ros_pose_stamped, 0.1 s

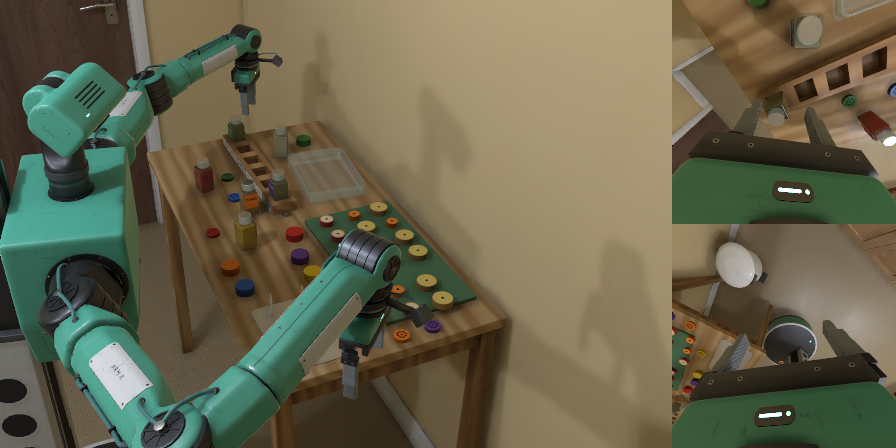R 502 -400 285, 0 0 -100, -56 -83 0, 110. L 462 881 151, -1 0 -100, -38 -92 0, 64. Base. Camera 263 -1279 1154, 18 81 -55, 98 -21 1
right_pose: {position: {x: 0.5019, y: -0.4004, z: 0.2848}, orientation: {x: -0.957, y: 0.291, z: 0.002, w: 0.000}}
right_gripper: {position: 0.1100}
left_pose: {position: {x: 0.4619, y: 0.8805, z: 0.1511}, orientation: {x: -0.981, y: 0.195, z: 0.005, w: 0.001}}
left_gripper: {position: 0.0636}
base: {forward: 0.0000, left: 0.0000, turn_left: 0.000}

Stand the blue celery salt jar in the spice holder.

right_pose: {position: {x: 0.5021, y: -0.4004, z: 0.2849}, orientation: {x: -0.957, y: 0.291, z: 0.002, w: 0.001}}
left_pose: {position: {x: 0.4877, y: 0.8635, z: 0.1505}, orientation: {x: -0.917, y: 0.398, z: 0.005, w: 0.001}}
